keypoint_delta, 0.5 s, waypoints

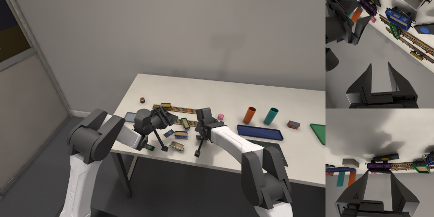R 235 668 567, 38 59 71, -85 -9 53, 61. L 54 577 575, 65 7 75, -57 69 44, 44. Camera 714, 0 66 75, 100 0 0

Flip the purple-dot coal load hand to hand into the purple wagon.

R506502503497499503505500499 L500500500500500500500500500
